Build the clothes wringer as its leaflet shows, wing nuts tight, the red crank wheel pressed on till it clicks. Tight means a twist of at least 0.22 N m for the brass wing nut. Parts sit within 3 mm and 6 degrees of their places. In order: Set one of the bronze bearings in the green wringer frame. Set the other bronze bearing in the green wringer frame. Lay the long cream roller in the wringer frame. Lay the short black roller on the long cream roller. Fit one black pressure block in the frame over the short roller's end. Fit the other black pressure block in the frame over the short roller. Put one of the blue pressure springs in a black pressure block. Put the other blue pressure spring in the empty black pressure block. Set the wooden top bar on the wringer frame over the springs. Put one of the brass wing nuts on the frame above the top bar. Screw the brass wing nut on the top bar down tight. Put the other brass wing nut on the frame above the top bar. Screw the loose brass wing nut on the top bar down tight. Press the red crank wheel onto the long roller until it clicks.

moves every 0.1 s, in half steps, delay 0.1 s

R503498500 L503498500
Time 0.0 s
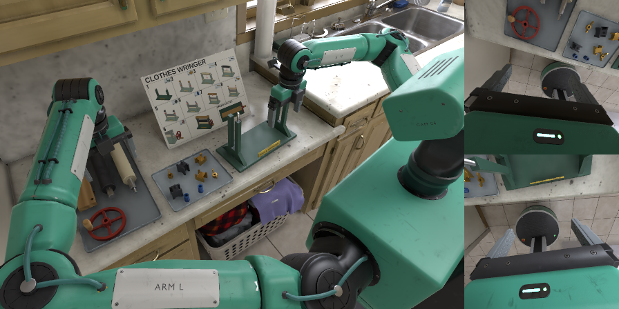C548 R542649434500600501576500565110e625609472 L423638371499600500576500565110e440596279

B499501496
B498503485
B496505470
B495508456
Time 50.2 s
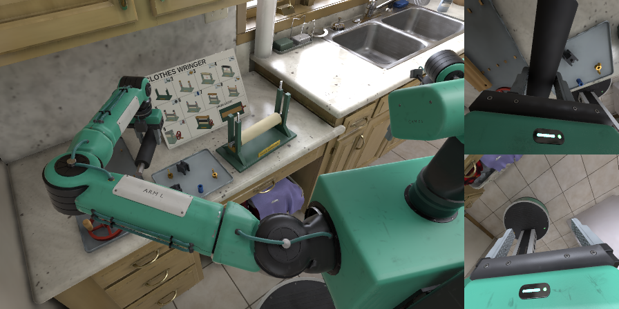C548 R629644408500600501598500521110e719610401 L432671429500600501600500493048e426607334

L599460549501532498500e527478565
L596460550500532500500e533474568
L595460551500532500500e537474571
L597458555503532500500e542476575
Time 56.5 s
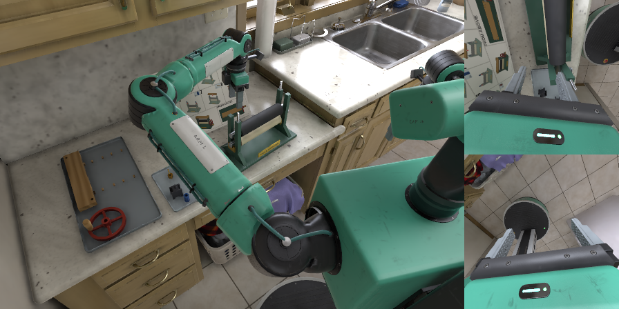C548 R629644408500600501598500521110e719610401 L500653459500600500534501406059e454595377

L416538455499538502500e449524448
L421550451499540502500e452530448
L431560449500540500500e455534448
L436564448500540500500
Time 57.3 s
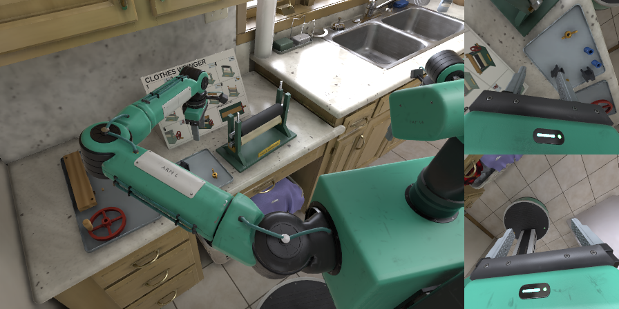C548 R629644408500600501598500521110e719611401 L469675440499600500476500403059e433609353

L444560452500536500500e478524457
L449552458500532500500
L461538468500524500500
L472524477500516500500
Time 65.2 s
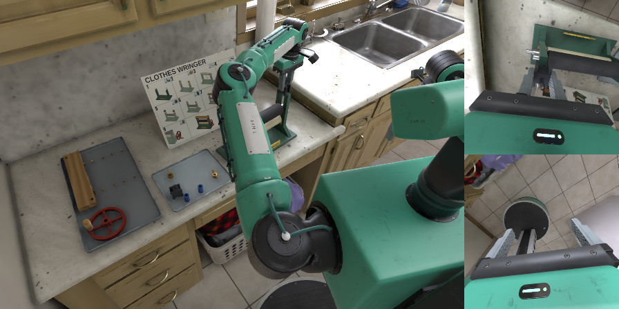C548 R629644408500600501598500521110e719610401 L550655485499600500423499436029e500601405

hold
L500516497
L500536497
L498550496
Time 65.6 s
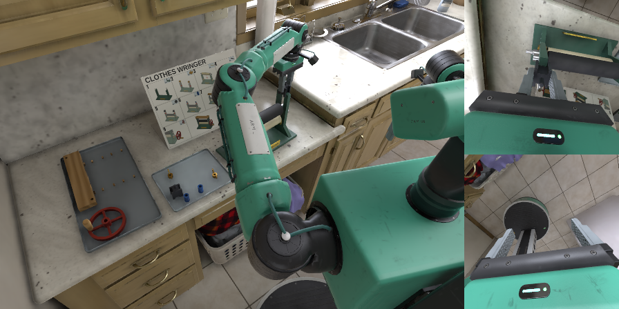C548 R629644408500600501598500521110e719610401 L550658485499600500423500436029e500602405

L497552497
L498544499503500500500
L500534497e502518504
L498524496e503508503
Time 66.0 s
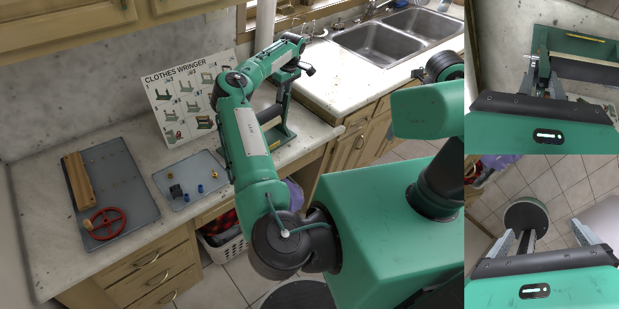C548 R629644408500600501598500521110e719610401 L550668485499600501423500436029e499608406

L497518497
L497508497
hold
hold
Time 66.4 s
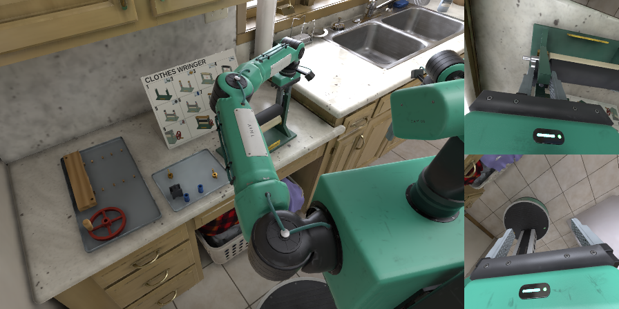C548 R629644408500600501598500521110e719610401 L550671485500600501423500436029e499609406

L497498497500500500515
hold
L500496497
L500488497
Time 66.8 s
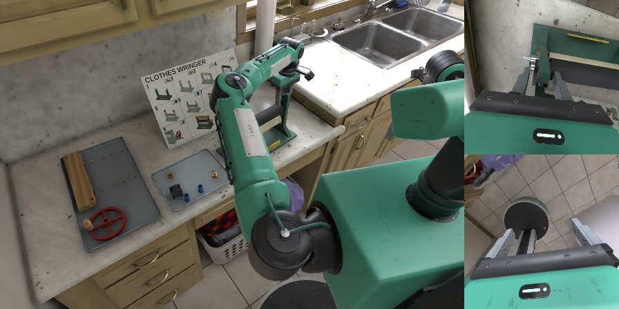C548 R629644408500600501598500521110e719610401 L550671485500600501423500436044e498609406

L500462497
L500432497
L498404496
L495394493500498500500e515452491
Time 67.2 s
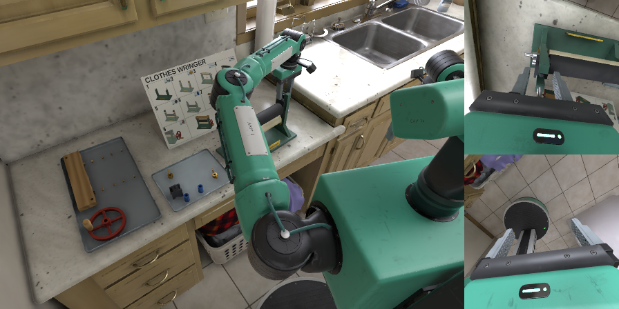C548 R629644408500600501598500521110e719610401 L550662485500600501423500436044e499606405

L470408480500488500500e485448483
L439434464500478500500
L412466449498472499500
L400490445498470499500
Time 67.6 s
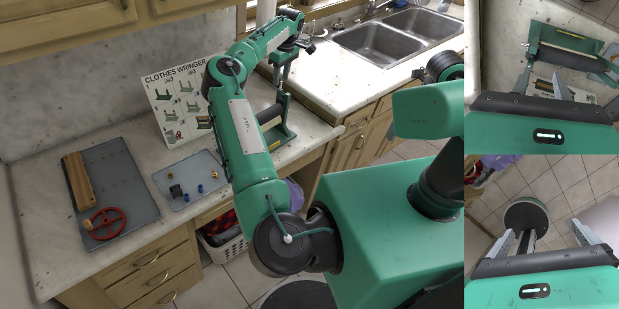C548 R630644408500600501598500521110e719610401 L542645480499600501430500428044e494595401

L399504441500470500500e400494452
L403512439500470500500e403494445
L405518436498468499500e410502445
L405524436498468499500e413510442
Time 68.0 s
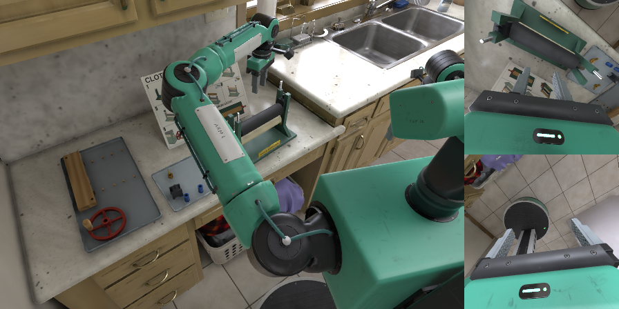C548 R629644408500600501598500521110e719610401 L521646468499600501448501415044e472593391

L405528436498470499500e420510440
L405530436498470499500
L409530434500470500500
L411532432499468502500
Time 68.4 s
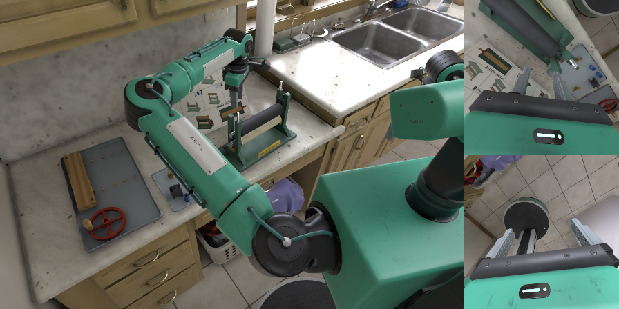C548 R629644408500600501598500521110e719610401 L502652456500600501468501405044e454595377

L416536432497468500500e440518431
L419542429498470499500e443520428
L423544427500470500500e445524425
L425548424500468500500e449530423
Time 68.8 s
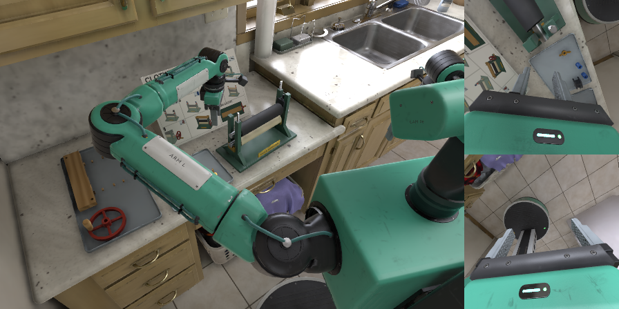C548 R629644408500600501598500521110e719610401 L484661441500600501491501400044e440599361

L431550423499468502500e455530422
L434552423497470500500e459532420
L436554420498470499500e465532420
L439556420500470500500
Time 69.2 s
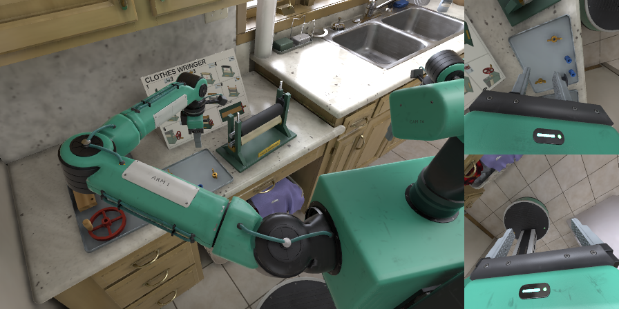C548 R629644408500600501598500521110e719610401 L469672426500600500513500401044e429605344

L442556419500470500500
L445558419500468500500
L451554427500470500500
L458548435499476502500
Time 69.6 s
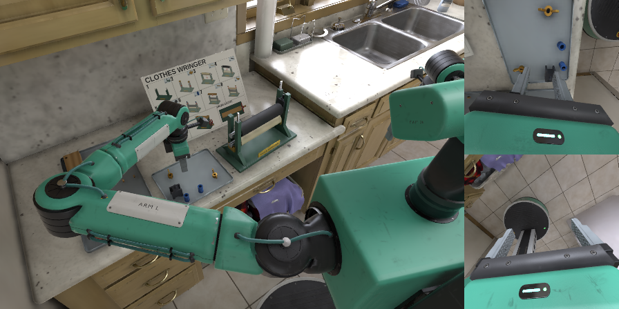C548 R629644408500600501598500521110e719610401 L457684409500600501535501407044e423613325

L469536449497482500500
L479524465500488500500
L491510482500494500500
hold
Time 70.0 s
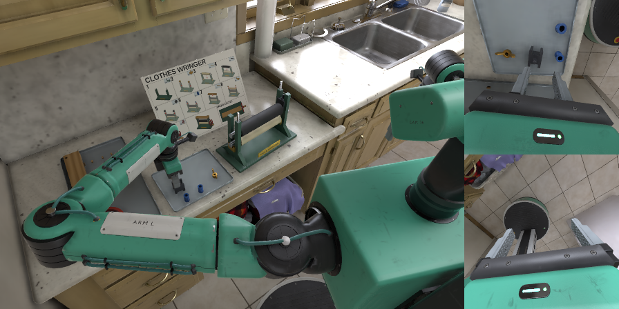C548 R629644408500600501598500521110e719610401 L450691400500600501546500411044e422619313

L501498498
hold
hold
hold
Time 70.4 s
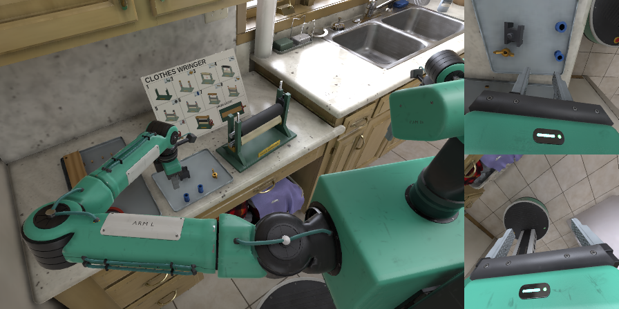C548 R629644408500600501598500521110e719610401 L450691400500600500547500411044e422619312

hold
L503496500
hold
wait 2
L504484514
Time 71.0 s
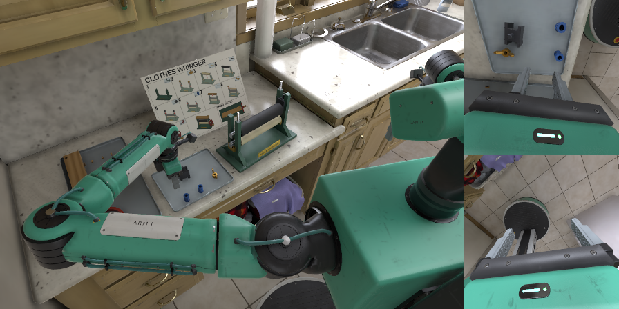C548 R629644408500600501598500521110e719610401 L450691400500600500546500411044e422619312

L507474529
L513484554500502500500
L516506569e512476584
L516514572500502500500
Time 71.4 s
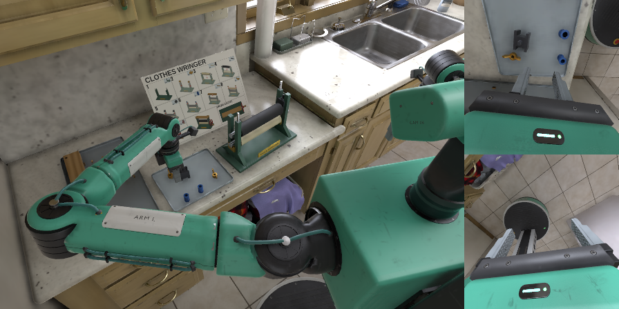C548 R629644408500600501598500521110e719610401 L452688406500600500546500411044e422617319

L512510561502502501500
L510506542502502501500
L509504528
L504502514
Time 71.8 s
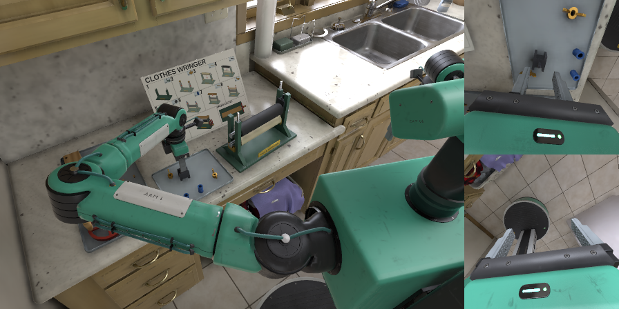C548 R629644408500600501598500521110e719610401 L454691420500600500545500411044e425614333

hold
hold
hold
L501518496500504500500
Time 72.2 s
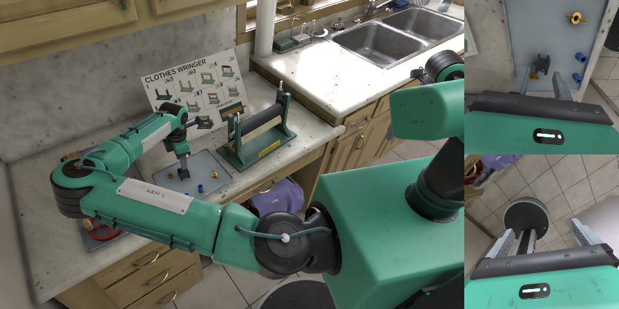C548 R629644408500600501598500521110e719610401 L455692421500600500545500411044e425614335

L499538494500506500500
L499550494
L500546497
L501536498e505506517
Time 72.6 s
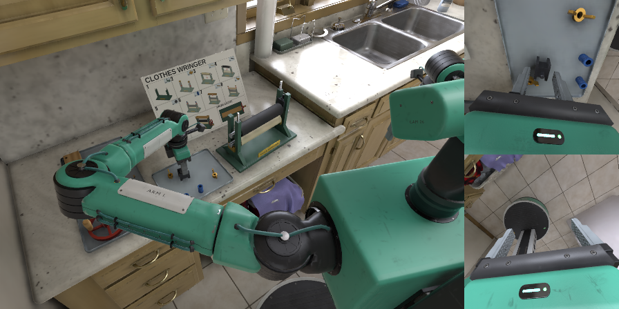C548 R629644408500600501598500521110e719610401 L455700421500600500542500409044e425616336

L501526498
L501512498
hold
L500498497
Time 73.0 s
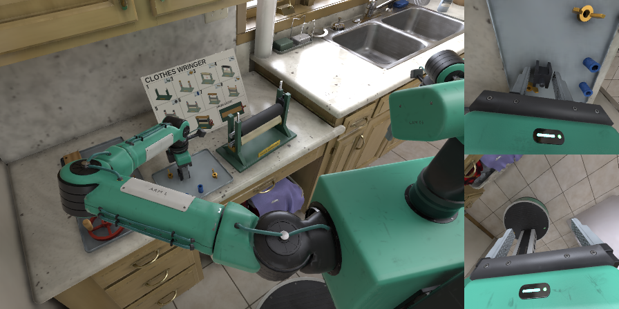C548 R629644408500600501598500521110e719611401 L455704421500600500542500409044e426617337

hold
hold
hold
L501498498500500500460
L501498498500500500460
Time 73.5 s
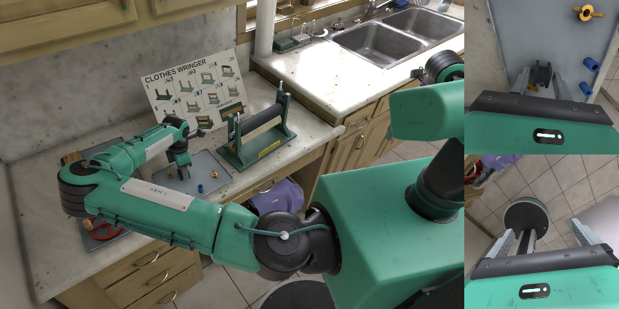C548 R629644408500600501598500521110e719611401 L455704421500600500542500409044e426617337

L501498498500500500462
hold
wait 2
L501468498500500500506
L503438500
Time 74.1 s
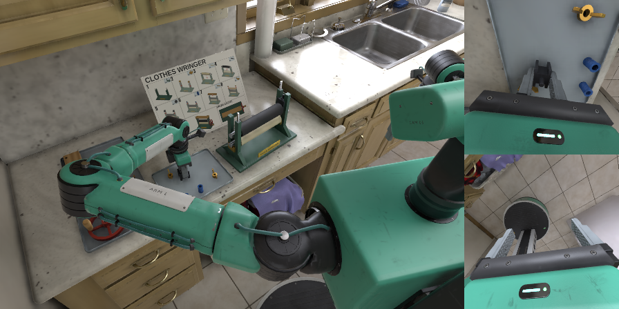C548 R629644408500600501598500521110e719611401 L455705421500600500542500409028e426617337

L507424503500492500500
L515432504500484500500
L524440512500472500500e506478512
L530452517500464500500e510474523
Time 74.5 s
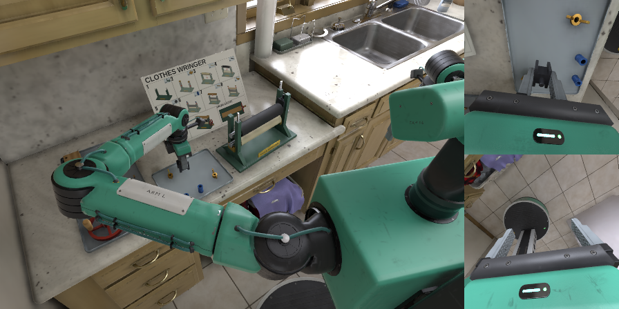C548 R629644408500600501598500521110e719611401 L456691422500600500547500412029e425614335

L533456519500460500500
L535458518500460500500
L535456518500460500500
L532456518500462500500
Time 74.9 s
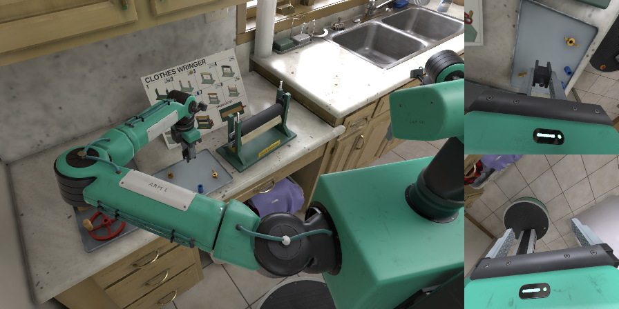C548 R629644408500600501598500521110e719610401 L463682426500600500570500428029e427609340

L533456519500462500500
L533458516500462500500
L535458518500460500500e517474529
L535458518500460500500e519472531
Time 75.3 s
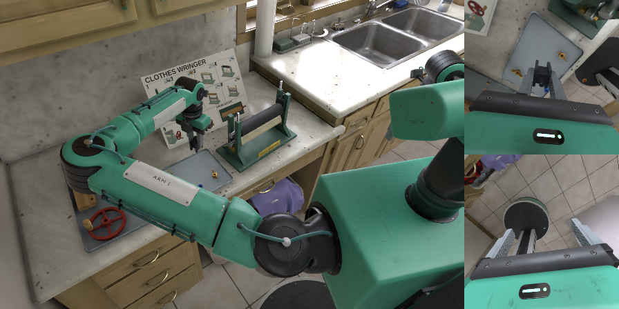C548 R629644408500600501598500521110e719610401 L469673430500600500587500451029e430606345

L535458518500462500500e519476531
L535458518500462500500e519476528
L532458518500460500500e520476529
L535458518500460500500e520476526
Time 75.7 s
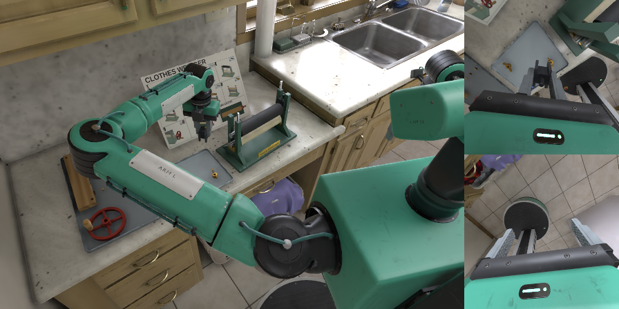C548 R629644408500600501598500521110e719610401 L476665434500600500597500477029e433600350

L535458518500460500500e521476528
L535458518500460500500e524474527
L535458518500462500500
L536460516500462500500
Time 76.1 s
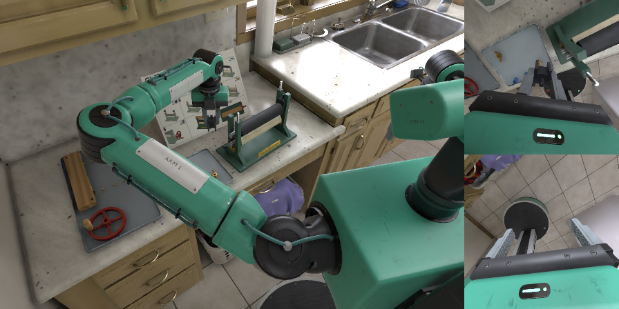C548 R629644408500600501598500521110e719610401 L484656438500600500600500507029e438595356

L536460516500460500500
L537460515500460500500
L540462514501462498500
L541466513501462498500e529472524
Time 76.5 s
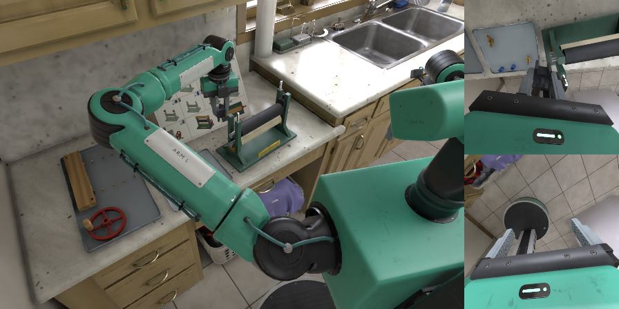C548 R629644408500600501598500521110e719611401 L491648441500600500594500535029e443590361

L541472510500464500500
L538476507500468500500
L530484504500476500500
L522490502500484500500
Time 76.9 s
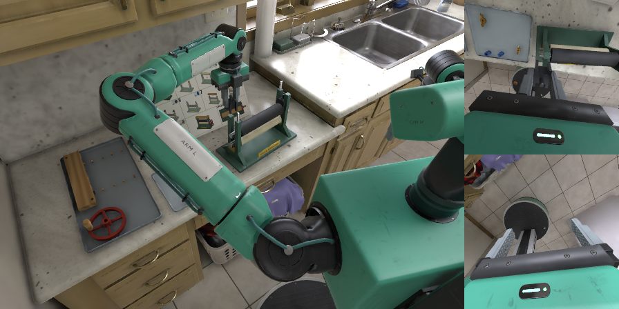C548 R629644408500600501598500521110e719611401 L500643444500600500581500558029e448584365

hold
L503498497
hold
L500498497
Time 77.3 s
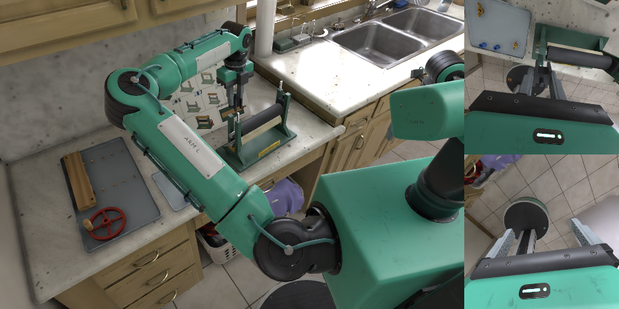C548 R629644408500600501598500521110e719611401 L502642445500600500577500564029e450583366

L500500497500498500500
L497518500
L494536501
L494544501
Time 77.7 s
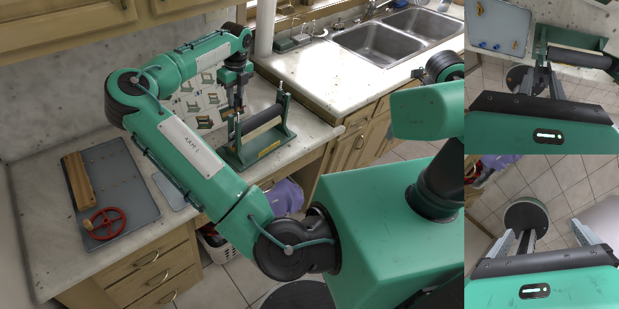C548 R629644408500600501598500521110e719611401 L502643445500600500576500564029e450584366

L497538497
L500528497e501508506
L500520497
L501516498
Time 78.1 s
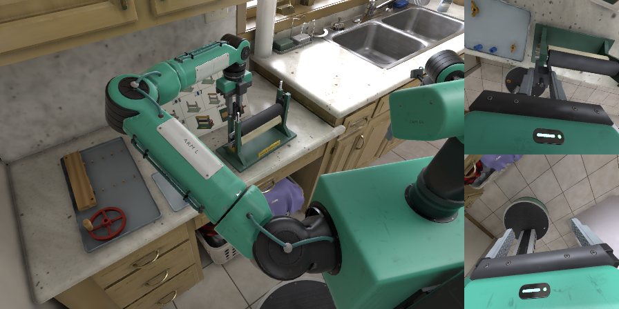C548 R629644408500600501598500521110e719611401 L502651445500600500576500564029e449587367

L500516497
L500510497
hold
hold
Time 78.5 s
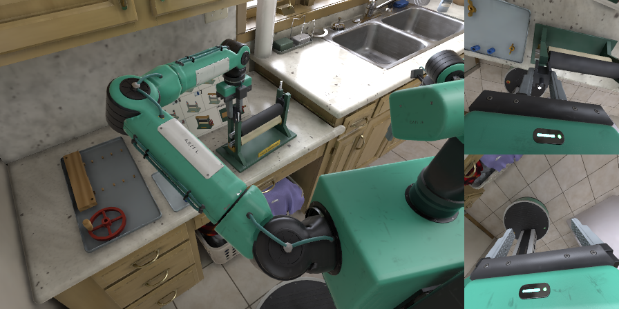C548 R629644408500600501598500521110e719611401 L502655445500600500577500564029e449588368

hold
L500518497
L500538497
L500552497
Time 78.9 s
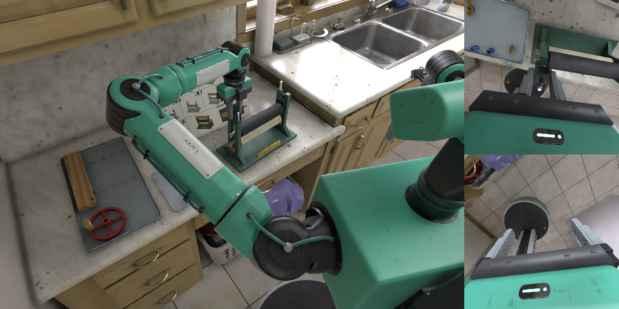C548 R629644408500600501598500521110e719611401 L502657445500600500576500564029e449589368

L500550497e501516511
L500542497e501516511
L500532497e502512510
L500526497e501514508
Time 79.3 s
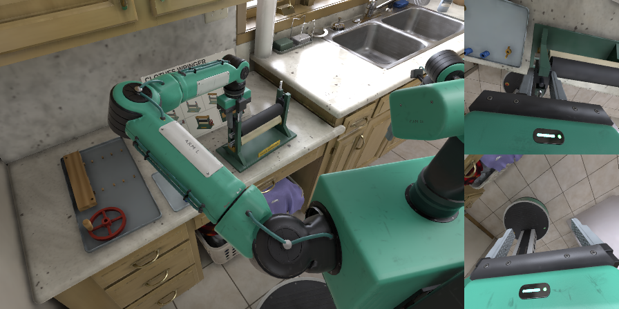C548 R629644408500600501598500521110e719610401 L502667445500600500577500564029e448593370

L500520497
L500510497
hold
hold
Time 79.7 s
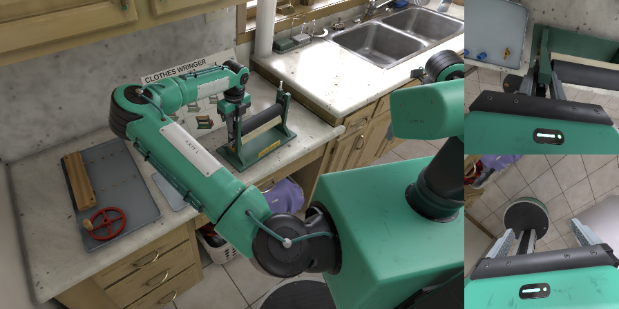C548 R629644408500600501598500521110e719610401 L502671445500600500577500564029e448595370

L501496498500500500511
hold
L501494498
L500490497
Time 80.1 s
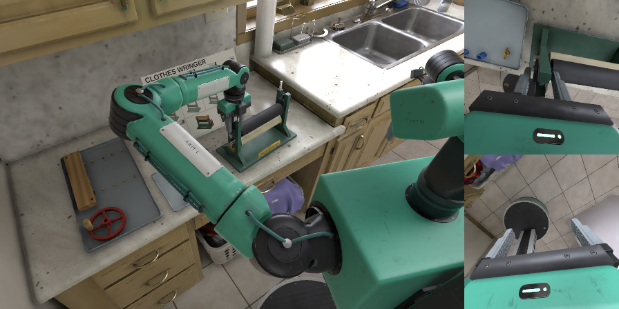C548 R629644408500600501598500521110e719610401 L502671445500600500577500564040e448595371

L500466497
L500440497
L498414499e508466491
L495402496e507464488
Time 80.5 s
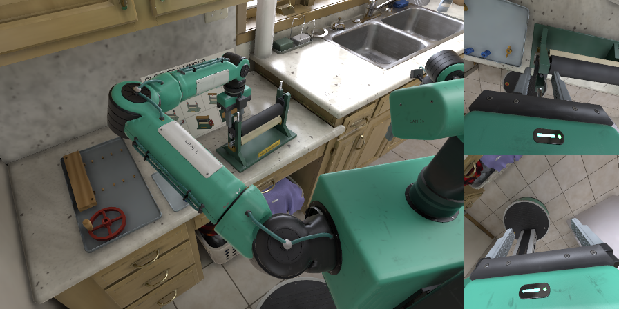C548 R629644408500600501598500521110e719610401 L502662445500600500577500564040e448592369

L477414487e495470475
L455442473
L440490456
L436534445
